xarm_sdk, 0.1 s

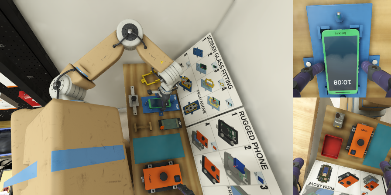R 275 -211 303, 0 0 -100, 0 100 0, 126, tips 0 -74 146, 0 74 147. L 427 227 23, 0 0 -100, 22 98 0, 64, tips 0 41 146, 0 -39 146. Base. Camera 139 -49 792, 26 38 -89, 93 -36 12
right.set_servo_cartesian([275.5, -210.6, 303.1, 179.9, -0.1, 179.9])
right.set_gripper_position(850)
right.move_thumb(0.0, -74.4, 146.1)
right.move_index(0.0, 73.6, 146.7)
left.set_servo_cartesian([427.4, 227.1, 23.3, -180.0, 0.3, 167.3])
left.set_gripper_position(430)
left.move_thumb(0.0, 41.1, 145.8)
left.move_index(0.0, -39.2, 146.1)
base.move(0.0, 0.0, 0.0)

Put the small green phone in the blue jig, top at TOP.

right.set_servo_cartesian([275.3, -210.5, 303.3, 179.9, 0.0, 179.9])
left.set_servo_cartesian([427.0, 226.8, 22.3, -180.2, 0.2, 167.4])
left.set_gripper_position(504)
left.move_thumb(0.0, 44.7, 145.2)
left.move_index(0.0, -47.8, 146.1)
base.move(0.2, 0.0, 0.0)
